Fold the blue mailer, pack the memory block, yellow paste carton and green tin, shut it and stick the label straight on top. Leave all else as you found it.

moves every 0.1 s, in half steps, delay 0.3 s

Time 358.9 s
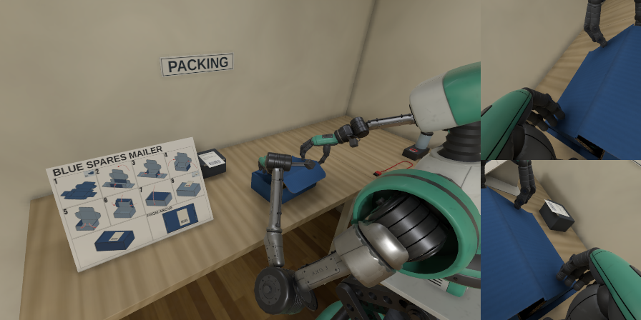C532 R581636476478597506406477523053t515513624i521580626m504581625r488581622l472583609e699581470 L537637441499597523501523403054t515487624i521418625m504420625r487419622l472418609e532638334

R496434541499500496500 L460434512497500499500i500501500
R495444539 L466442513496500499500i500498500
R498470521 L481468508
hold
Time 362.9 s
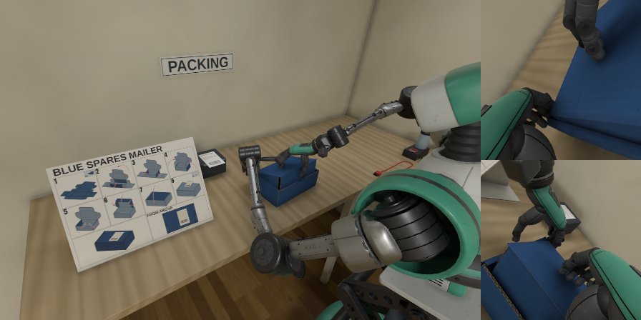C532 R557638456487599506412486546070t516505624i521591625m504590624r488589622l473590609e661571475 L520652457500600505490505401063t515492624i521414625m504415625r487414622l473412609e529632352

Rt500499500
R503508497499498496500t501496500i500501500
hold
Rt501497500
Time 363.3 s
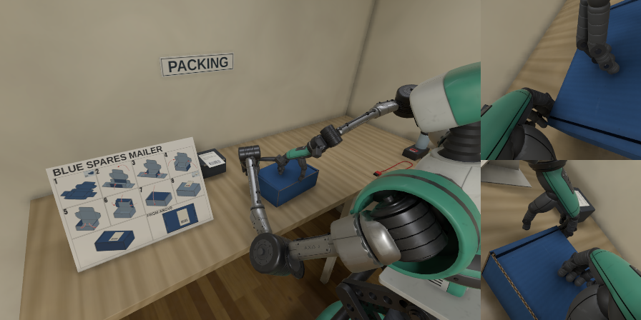C532 R558642456497600501411496546064t514509624i521588625m504589625r488589622l473590609e658571475 L520652457500600505490505401062t515492624i521415625m504415625r487414622l473412609e529632352

R502502499t500503500i500496500m500497501r500497500l500498500 L499498498t500497500i500502500m500503500r500502500l500501500
R505474503497498497500t500509500i500491500m500491501r500492500l500493500 L489486497t500492500i500501500m500508500r500508500l500507500
R507446510497494497500t500512500i500487500m500488500r500488500l500490500 L477470494t500488500m500512500r500512500l500511500
R516440531499480496500t500511500i500488500m500488500r500488500 L472446485t500489500m500511500r500512500l500510499
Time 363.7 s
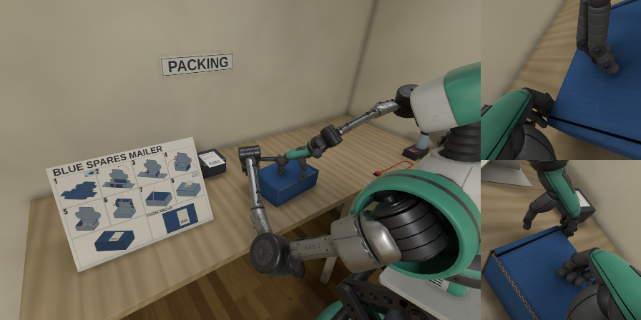C532 R558642456497600502411497545068t515506624i521589625m504589625r488589622l473590609e658570475 L520652457500600505490505401062t515492624i521414625m504415625r487414622l473412609e529632352

R527460554500466494500t500510500i500489500m500488500r500489500l499492499 L475432479t500498500i500504500m500499500r500504499l500504499
R538478574500454494500t500502500i500499500m500499500r500495500e559504503 L475428479504496501500t501493499i500510500m500500499r500503499l500503500
R544490587500448494500t501509498i500496499m500498499r500496500l500495500 L470434484511490503500t500498500i500505500m500502500r500502500l500502500
R545494593500444494500t500501500i500498500m500497500 L466452498521482506500t500497500i500505500
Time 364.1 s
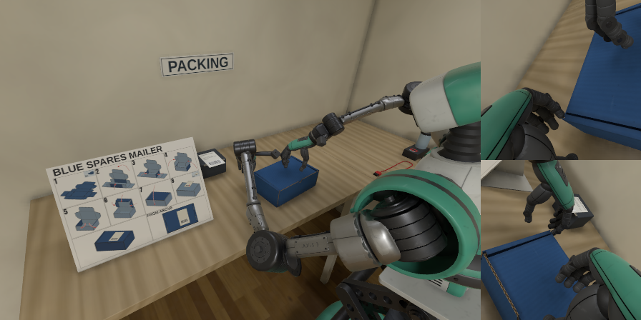C532 R560633460500600501407500536043t515518624i521575625m504576625r488576622l473579609e663568474 L516644454501600505490505401045t515481625i521415625m504427625r487426622l473423609e527629353

R545496593500442492500t500502500m500497500 L462472512530474508500i500505500
R545496591500440492500t500508498i500495499m500496499l500499500 L458486519534468508500i500505500
R542496583500444494500t500501500i500499500m500499500 L459492523536466508500i500505500
R526498551501464497500t500508498i500496499m500497499 L460494525538466509500t501492499m500502500
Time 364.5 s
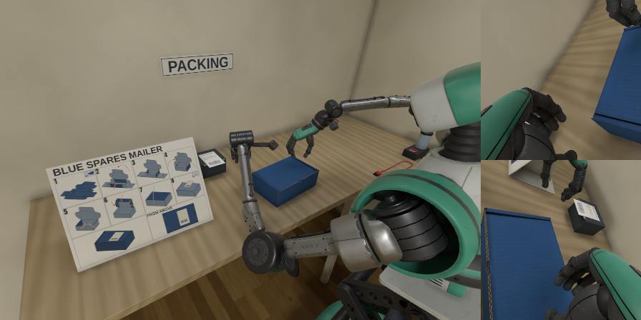C532 R569631479505600501400505499032t516524624i521570625m504572625r488571622l473573609e674571475 L509632453496599516500516401038t515478624i521423625m504428625r487428622l473425609e524626350

R509500516t500496502i500503501m500501501 L460496527538466509500t500499500i500501500m500500501
Rt500497501m500500501 L460494525538466509500t500501500m500499500
Ri500503501m500501501 L460496525538466509500m500499500
L458496528536466510500
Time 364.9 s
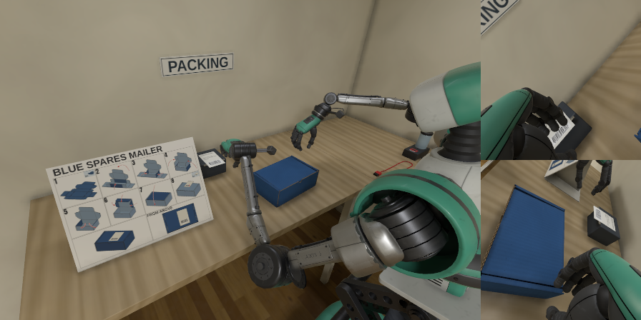C532 R576630493508600503406508467025t515528623i521567625m504569625r488571622l473573609e674577476 L499630459483590540521543412031t515475624i521429625m504429625r487428622l473426609e528633345

L462498526535468510500
L478500515523480507500
hold
L498500501
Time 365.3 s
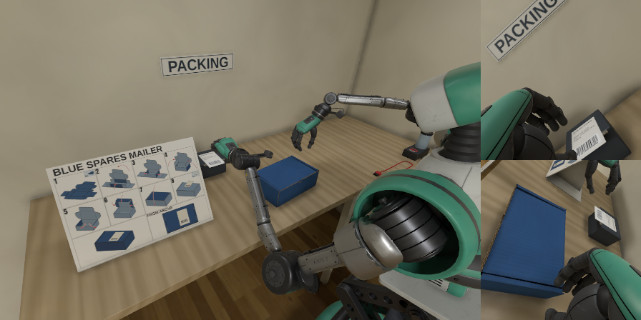C532 R576630493508600503406508467031t515524624i521570626m504570626r488571622l473573609e674577476 L490628465466575556537566434034t515477624i521428625m504428625r487428622l473426609e537641348

R500498500
L501504502503500501500t500497500i500502500m500503500r500503500l500503500
L498532507513500509500i500501500m500501500
L495562512524500516500t501490498i500505499m500503499l500503500
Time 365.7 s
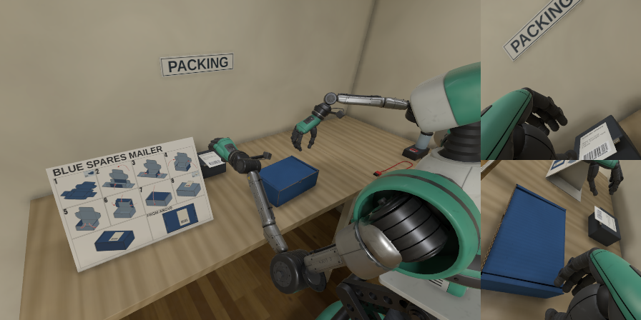C532 R576630493508600503406508467031t515524624i521570626m504570626r488571622l473573609e674577476 L488628467461571559539571441034t515478624i521428625m504428625r487428622l473426609e543644351

L492574515526500517500t500499500i500501500m500501500
L491568518524500516500t500493498i500504499m500503499
L490552522516500512500t499504501i500500501m500501501
L487534525508500506500
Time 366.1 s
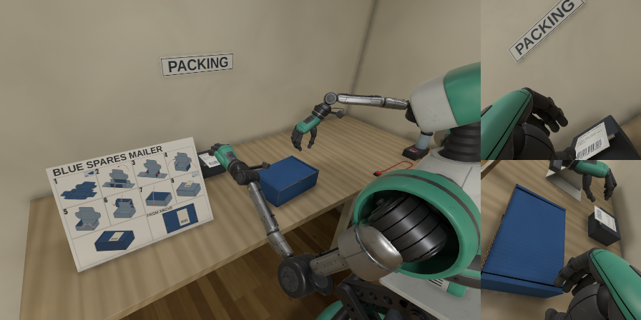C532 R576630493508600503406508467031t515524624i521570626m504570626r488571622l473573609e674577476 L487636469456560567533580450026t516472624i521431625m504431625r487431622l473429609e548648350

L485516526
L486508521
L491502513
L497500503
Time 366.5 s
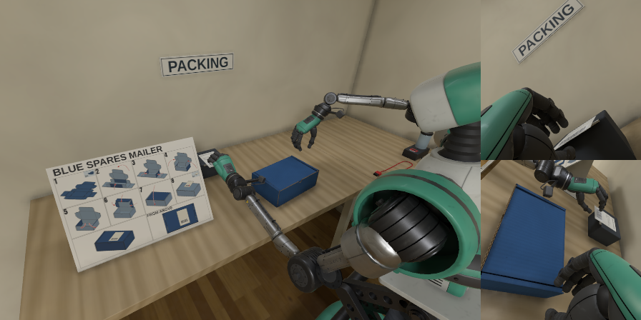C532 R576630493508600503406508467031t515524624i521570626m504570626r488571622l473573609e674577476 L484645474453550572527587458027t515474624i521432626m504432626r487431622l473429609e556649356

hold
hold
hold
hold
Lt500495500i500506500m500506500r500506500l500505500
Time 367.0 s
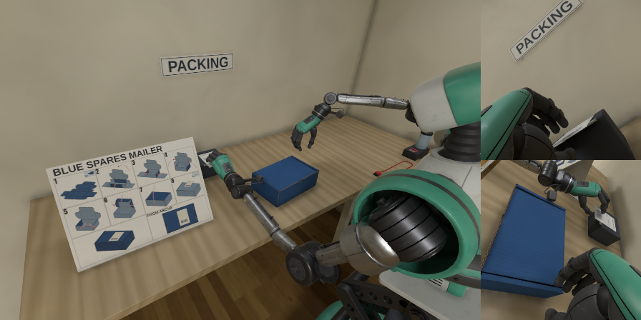C532 R576630493508600503406508467031t515524624i521570626m504570626r488571622l473573609e674577476 L482646476453550572527587458028t515475624i521432626m504432626r487431622l473429609e555648359

hold
Lt500495500i500507499m500506499r500506500
Lt500496500i500507499m500506499r500506500l500505500
Lt500496500i500506500m500506500r500506500
Lt500496500m500505500r500506500l500504500
Lt500496500i500504500m500505500r500506500l500504500
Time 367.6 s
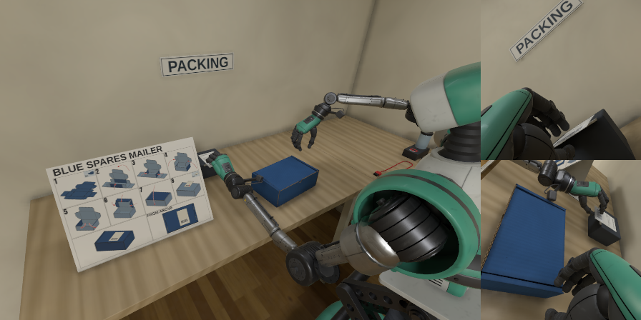C532 R576630493508600503406508467031t515524624i521570626m504570626r488571622l473573609e674577476 L482646476453550572527586458018t515470624i521438626m504437626r487437622l473433609e555648359

Lt500495500i500506500m500506500r500506500l500504500
Lt500495500i500506500r500505500l500504500
Lt500495500m500504500l500505500
Lt500494499i500501499m500500499l500505500
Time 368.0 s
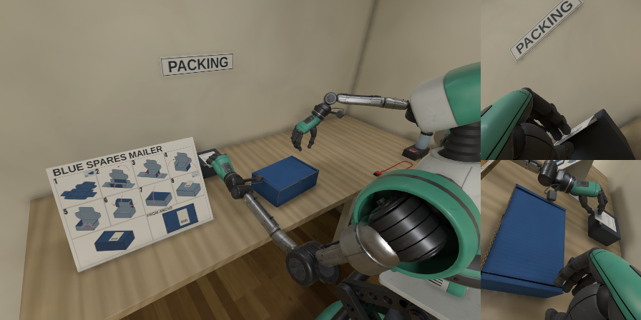C532 R576630493508600503406508467031t515524624i521570626m504570626r488571622l473573609e674577476 L482646476453550572527586458007t515466624i521444626m504444625r487444622l473438609e555648359

Lt501495498i500504498m500503498r500505499l500508500
Lt501490497i499507498m500504498l500507500
Lt502486495i499511497m500506498r501503499
Lt502484494r501503499
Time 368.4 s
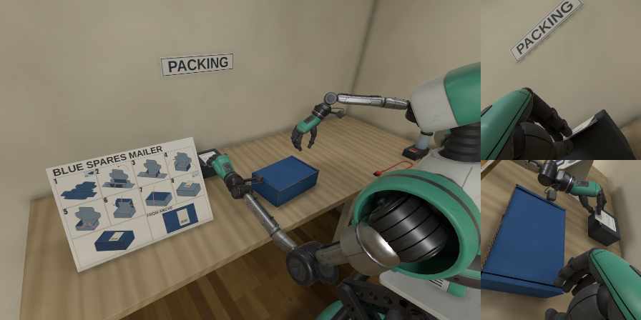C532 R576630493508600503406508467031t515524624i521570626m504570626r488571622l473573609e674577476 L483646476453550572527587458002t515464625i521447626m504447626r487449622l472444609e555648359

L502496499i499510496m501506497r501504499
L503484497r501503498
L504468492t501486495r501504498
L509450487m500504498
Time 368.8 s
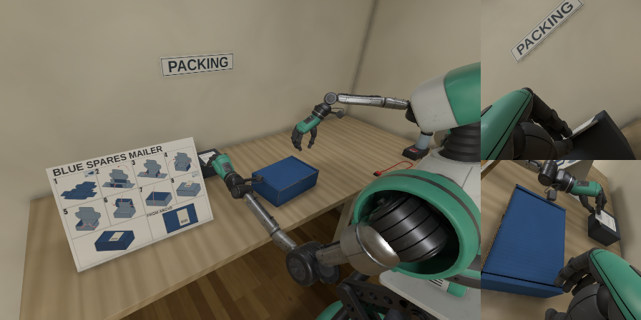C532 R576630493508600503406508467031t515524624i521570626m504570626r488571622l473573609e674577476 L482646476452550573527587458000t515462624i521449626m504448626r487450622l472451609e555648359

L514438483r500501500
R501498497 L512432484
L510430484
L510428486
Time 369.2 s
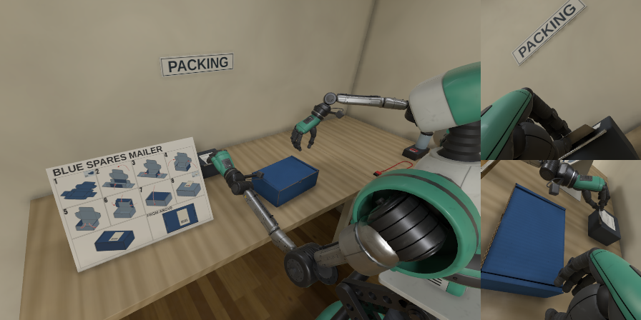C532 R576630493508600503406508467031t515524624i521570626m504570626r488571622l473573609e674577476 L483640475452550572527586458000t515460624i521450626m504449625r488453621l472451609e553648357

L509444489
L504472492
L501492497
hold
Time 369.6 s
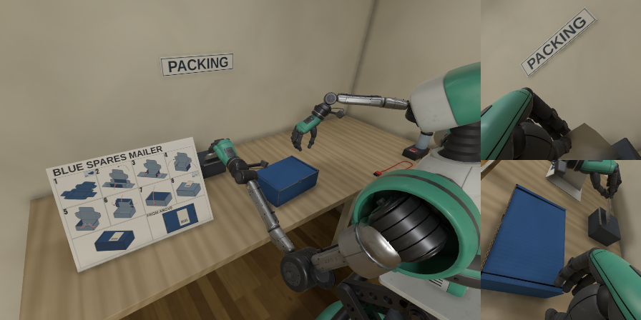C532 R576630493508600503406508467031t515524624i521570626m504570626r488571622l473573609e674577476 L485625472453550572528586458000t515460624i521450626m504449625r488453621l472451609e550647354

hold
L549498497500498500500
L598496491500496500500
L618496489500494500500e591538495
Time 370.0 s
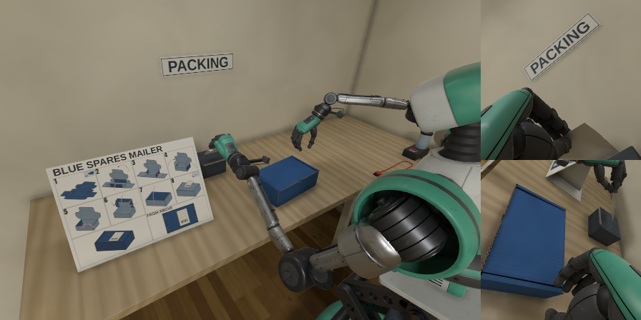C532 R576630493508600503406508467031t515524624i521570626m504570626r488571622l473573609e674577476 L486621471453550572527586458000t515460624i521450626m504449625r488453621l472451609e549647354

L618494489500494500500e573528486
L616496489500494500500e561520481
L616496489502494499500e552516480
L618496489500494500500e540512479
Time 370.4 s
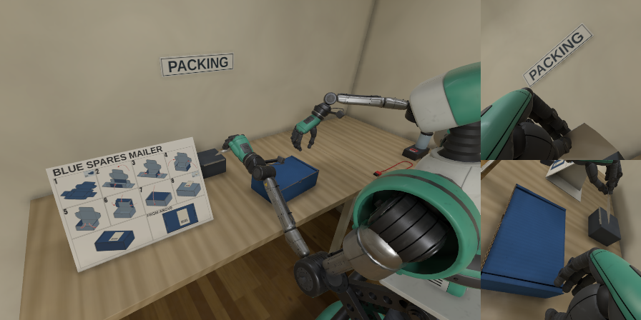C532 R576630493508600503406508467031t515524624i521570626m504570626r488571622l473573609e674577476 L502621470451550571528586458000t515460624i521450626m504449625r488453621l472451609e562652354

L619496491500494500500e523508480
L619496491500494500500e508504485
L618496489500496500500e496502493
Re497494499 L618496489500496500500e489498504
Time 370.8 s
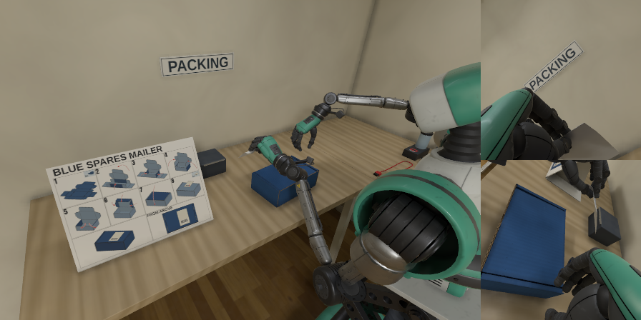C532 R576630493508600503406508467031t515524624i521570626m504570626r488571622l473573609e674577476 L527620467448550569530587460000t515460624i521450626m504449625r488453621l472451609e573656350

L608496492500496500500t502488496r500501500e484494515
L569498493e488494514
L527502498e494498508
Le499500503
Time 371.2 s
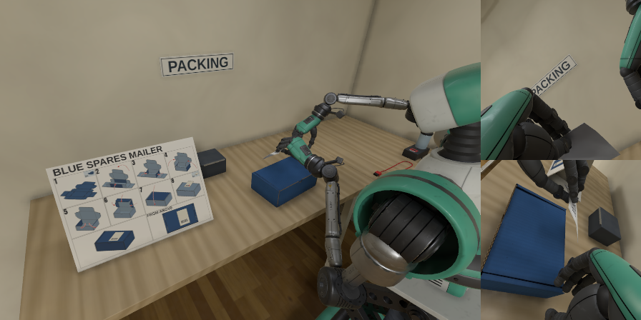C532 R576630493508600503406508467031t515524624i521570626m504570626r488571622l473573609e674577476 L552619465445550567532587462000t515460624i521450626m504449625r488453621l472451609e574657348

hold
L500504500
L503522497e481498491
L505544494e465496481
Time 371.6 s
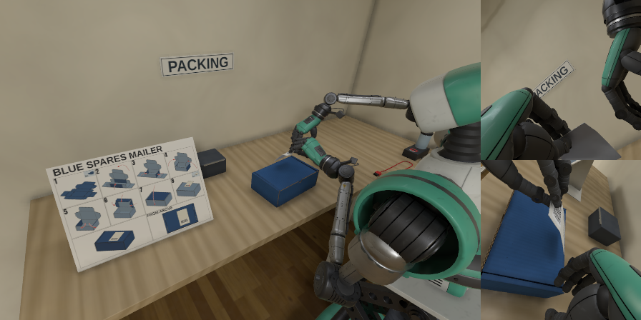C532 R576630493508600503406508467031t515524624i521570626m504570626r488571622l473573609e674577476 L561619464444550566532587462000t515460624i521449626m504449625r488454621l472451609e572656350

L505552490e474500477
L507548489
L511544488
L512538486
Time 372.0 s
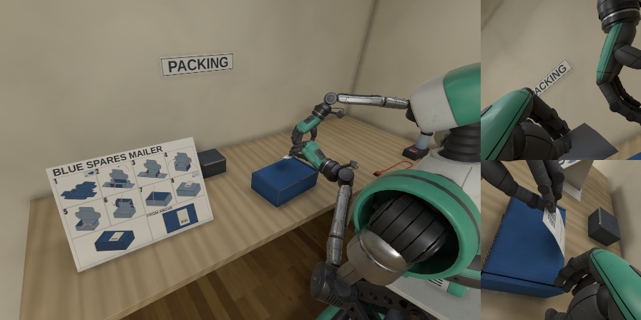C532 R577630493508600503406508467031t515524624i521570626m504570626r488571622l473573609e674576476 L561623464444550566532587462000t515460624i521449626m504449625r488454621l472451609e569656348

L512534486
L510530486
L506518492
hold
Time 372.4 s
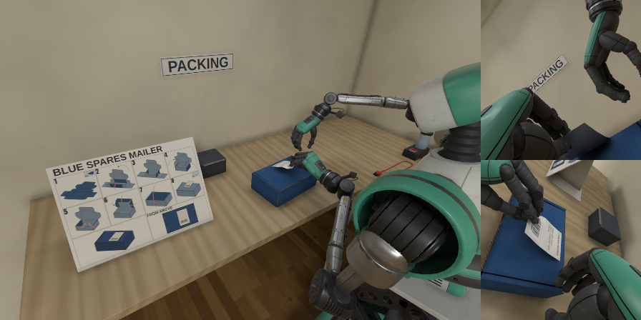C532 R576630493508600503406508467031t515524624i521570626m504570626r488571622l473573609e674577476 L563633461444550566532587462000t515460624i521449626m504449625r488454621l472451609e568657343

hold
hold
R471508480
R441516458
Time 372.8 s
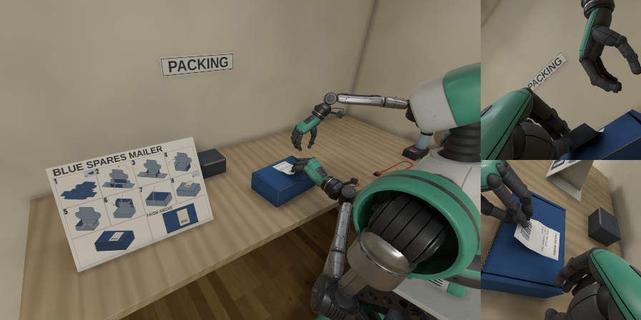C532 R576630493508600503406508467031t515524624i521570626m504570626r488571622l473573609e674577476 L565637459444550566532587462000t515460624i521449626m504449625r488454621l472451609e568657340

R430522448e442498501
R433522452500498500500e445498498
R445524458e453504498
R460528466e461506497
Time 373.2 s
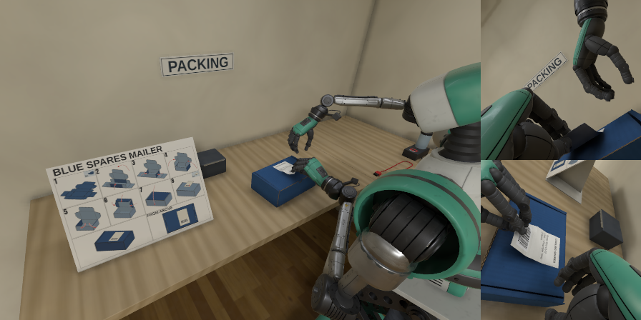C532 R571632489508600503406508467031t515524624i521570626m504570626r488571622l473572609e669577476 L565637459444550566532587462000t515460624i521449626m504449625r488454621l472451609e568657341

R473528475
R482524483
R493524490
R497518499
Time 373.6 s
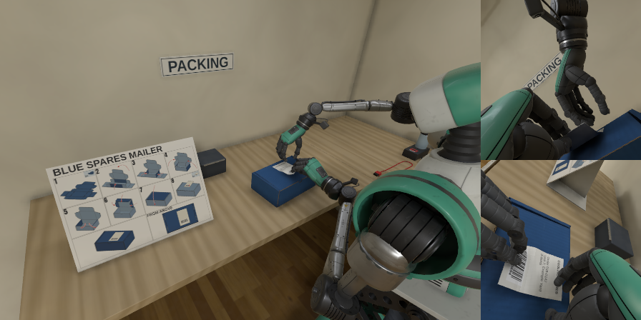C532 R559638480508600503406509466031t515524624i521570626m504570626r488571622l473572609e659577476 L564637459444550566532587462000t515460624i521449626m504449625r488454621l472451609e568657341

R502516499m500501500
hold
Ri500503501m500503501
R504514501i500504501
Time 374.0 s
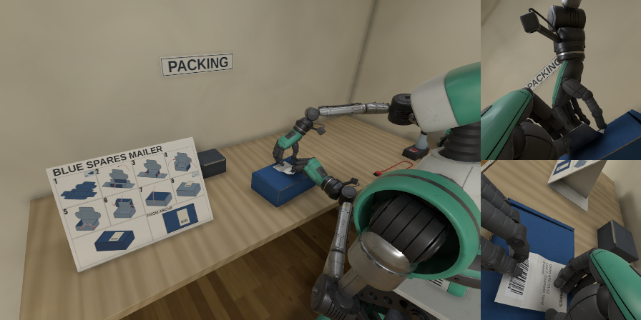C532 R556641477507600503406508466029t515524624i521568625m504568625r488571622l473572609e656579476 L565637459444550566532587462000t515460624i521449626m504449625r488454621l472451609e568657340

Ri500505501 Lt501491497i499507497m500503499r500501500
R504516501m500504501 Lt500497499i500502499m500501499r500501500
R503518501i500505501 Lt500501500i500499500m500499500r500499500
R503520501i501506501 Lt500501500i500499500m500499500r500498500l500498500
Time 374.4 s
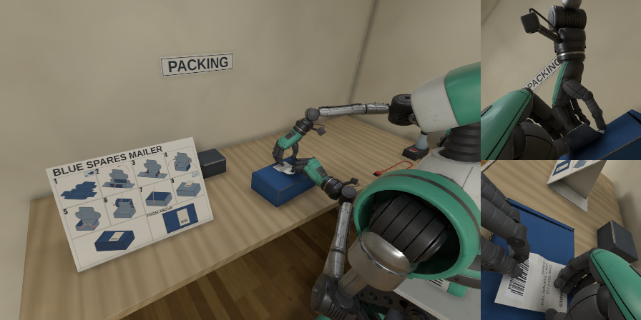C532 R556641477506600503406507466028t515524624i521567625m504568625r488571622l473572609e657579476 L565637459444550566532587462000t515460624i521449626m504449625r488454621l472451609e568657340

R504522501i501506502m500505502 Lt500502500i500498500m500498500r500497500l500497500
R504522501i501507502 Lt500502500i500497500m500497500r500496500l500496500
Ri500508502 Lt500506500i500493500m500493500r500492500l500494500
Rm500506502 Lt500512500i500488500m500489500r500487500l499488500
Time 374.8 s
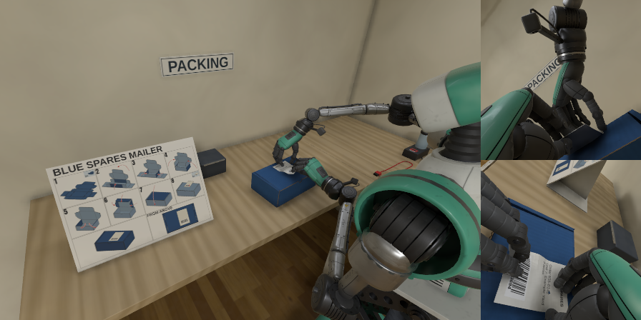C532 R556641477506600503406507466029t515524624i521567624m504568624r488571622l473572609e657579476 L565637459444550566532587462000t515462624i521448626m504448625r488454621l472451609e568657340

Ri500509502 Lt500513499l500490500
Rm500506503 Lt500511499r500490500l500492500
Ri501510502 Lr500494500l501494500
Rm500507503
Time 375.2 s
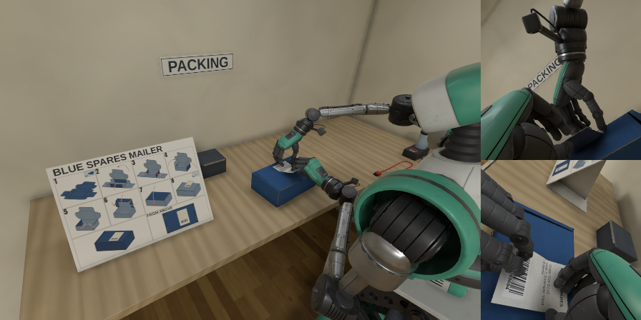C532 R556641477506600503406506467029t515524624i521567625m504568624r488571622l473572609e657579476 L565637459444550566532587462012t515468624i521442625m504441625r488446621l472444609e568657340

Ri500510502 Lt500501500
Ri500511502m500507503 Lt500499500
Lt500498500
Ri500512502m500508503 Lt500497500
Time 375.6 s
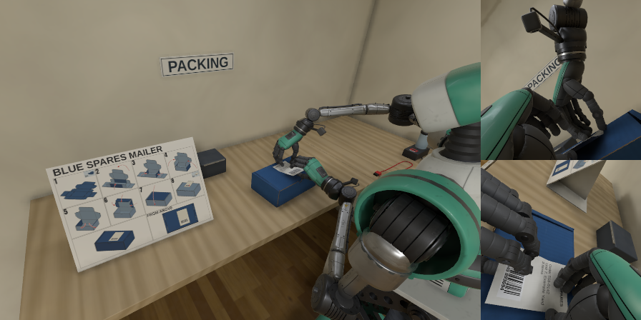C532 R556641477506600503406506467029t515524624i521568625m504569625r488571622l473572609e657579476 L564637459444550566532587462028t515478624i521435625m504436625r488435621l473434609e568657341

Lt500497501
Lt500497501
Ri500512502 Lt500497501
Lt501497500
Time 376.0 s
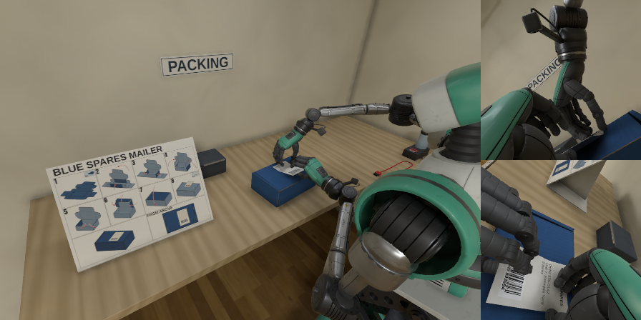C532 R556641477506600503406506467029t515524624i521568625m504569625r488571622l473572609e657579476 L565637459444550566532587462027t515477624i521435625m504436625r488435621l473433609e568657340

Ri501513502
hold
Rm500508503
hold
